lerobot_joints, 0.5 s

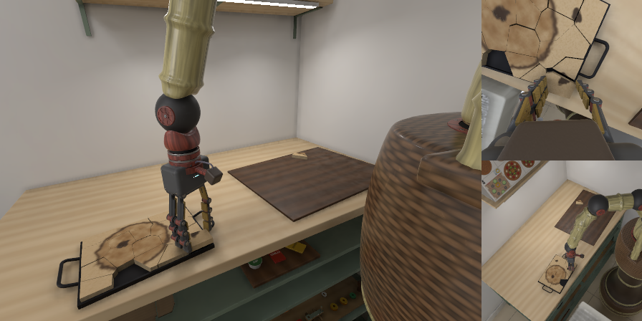R joints -58 32 42 87 -1 18 18, 310 443 43, 0 0 -100, 65 -76 0, 64. Torso joints 410. Base. Camera -141 433 385, 91 -21 -36, -25 -97 -5
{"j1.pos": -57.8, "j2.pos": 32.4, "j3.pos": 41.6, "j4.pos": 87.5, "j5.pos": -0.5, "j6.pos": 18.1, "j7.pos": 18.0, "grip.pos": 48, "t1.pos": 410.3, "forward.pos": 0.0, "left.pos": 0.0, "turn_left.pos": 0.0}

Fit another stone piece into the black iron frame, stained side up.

{"j1.pos": -57.9, "j2.pos": 33.6, "j3.pos": 41.3, "j4.pos": 86.2, "j5.pos": -0.5, "j6.pos": 18.4, "j7.pos": 18.0, "grip.pos": 44, "t1.pos": 410.3, "forward.pos": 0.0, "left.pos": 0.0, "turn_left.pos": 0.0}
